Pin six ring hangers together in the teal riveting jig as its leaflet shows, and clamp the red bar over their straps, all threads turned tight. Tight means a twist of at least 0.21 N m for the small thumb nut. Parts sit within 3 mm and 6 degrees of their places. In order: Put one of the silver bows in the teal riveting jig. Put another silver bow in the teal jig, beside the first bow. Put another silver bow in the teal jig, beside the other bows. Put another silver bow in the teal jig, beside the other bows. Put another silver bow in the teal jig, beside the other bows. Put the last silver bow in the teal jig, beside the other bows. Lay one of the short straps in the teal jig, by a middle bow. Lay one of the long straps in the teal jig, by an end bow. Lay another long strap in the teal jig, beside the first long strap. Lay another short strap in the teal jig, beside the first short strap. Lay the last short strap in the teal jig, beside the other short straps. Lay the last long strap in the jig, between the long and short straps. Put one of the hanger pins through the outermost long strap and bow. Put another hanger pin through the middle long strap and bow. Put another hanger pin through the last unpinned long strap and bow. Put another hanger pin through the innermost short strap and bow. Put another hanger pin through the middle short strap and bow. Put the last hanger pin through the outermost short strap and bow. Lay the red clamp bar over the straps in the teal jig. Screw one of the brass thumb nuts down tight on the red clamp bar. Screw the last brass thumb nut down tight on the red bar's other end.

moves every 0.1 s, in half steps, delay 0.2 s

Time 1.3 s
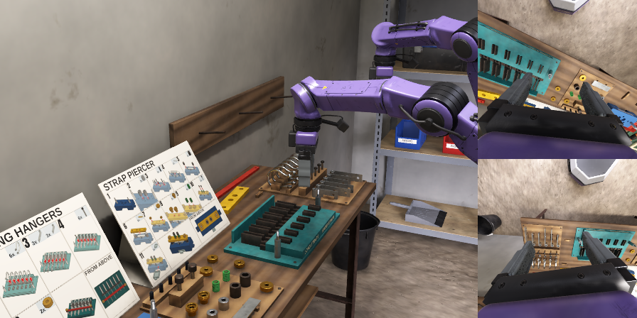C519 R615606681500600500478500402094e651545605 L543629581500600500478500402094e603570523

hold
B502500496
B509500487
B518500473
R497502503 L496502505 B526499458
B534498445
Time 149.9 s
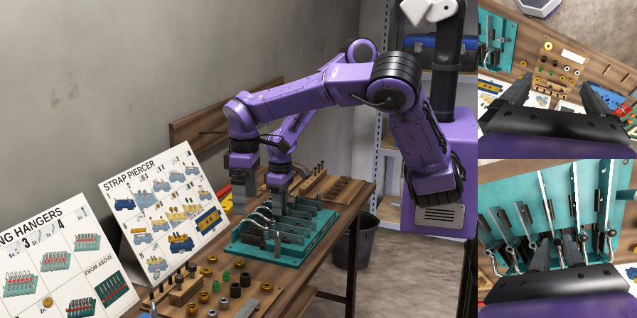C519 R529674628500600500454500411030e586559645 L503629541500600500473500404094e571551498

R518448545
R533456580
R544474611e550472571
R551488625e550480579
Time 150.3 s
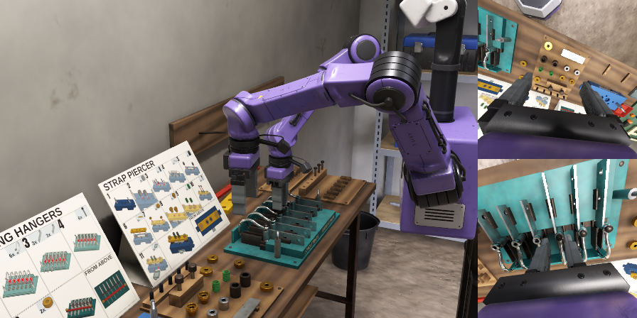C519 R531668632499600500454500411030e591554649 L503629541500600500473500404094e571551498

R553496630e548486579
R553500632e549492573
R553500630e550496571
R553500632e553500568
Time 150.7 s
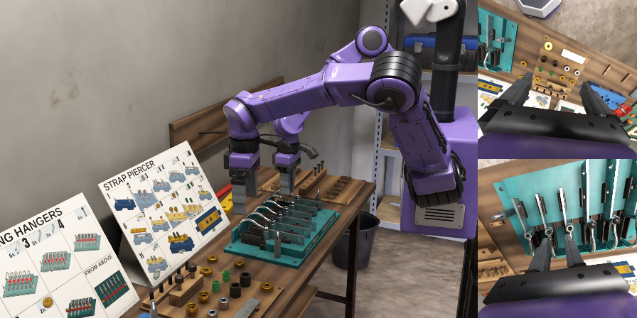C519 R539665653499600499454499411030e600551662 L503629541500600500473500404094e571550498

R553500632e554502566
R553500632e554506564
R553500632e555510562
R553500632e553514559
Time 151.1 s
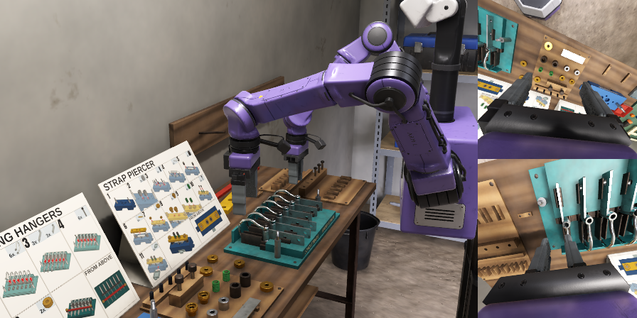C519 R547665675499600499454499411030e609552674 L503629541500600500473500404094e571551498

R552500634e553518555
R552500634e551522553
R552500634e550524550
R552500634e548528550
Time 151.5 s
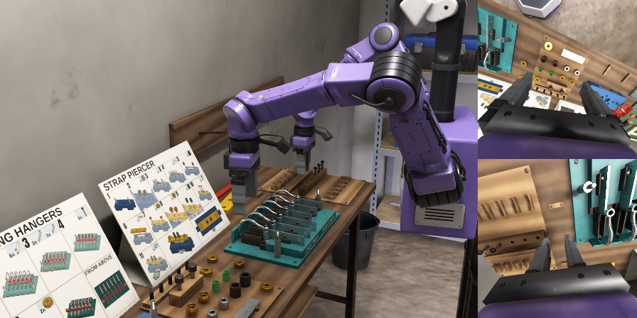C519 R556665696499600499454499411030e618554684 L503629541500600500473500404094e571551498

R553500632e545530547
R550502627e539532543
R544508611e529532538
R534514589e518532532
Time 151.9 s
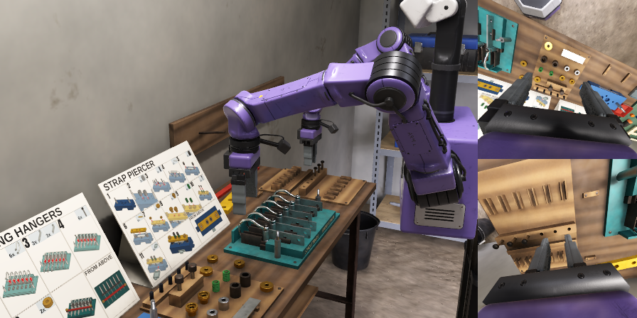C519 R565665718499600499454499411030e626560693 L503629541500600500473500404094e571551498

R522520559502500499500
R512522531
R505518512
hold
